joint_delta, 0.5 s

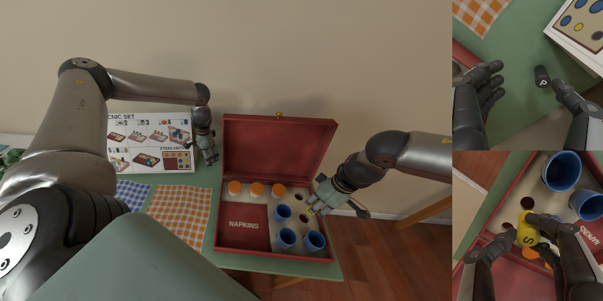R joints 109 26 -117 108 -62 8 12, 505 -89 146, 4 8 -100, -94 35 -1, 29, tips 0 -23 145, 23 5 146, 0 23 146, -23 6 147. L joints 110 57 -127 98 -69 8 15, 513 393 112, -1 -1 -100, 40 91 -1, 69, tips 0 44 145, 23 -42 147, 0 -42 146, -23 -42 147. Torso joints 773. Base. Head 32 46. Camera 124 44 680, 59 36 -72, 52 -85 0

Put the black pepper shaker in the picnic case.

R501501500502500499501485t500508498i500500500m500491498r500498499 L473459500394515530439499t500500500i500499500m500500500r500500500 B500500500 E499500
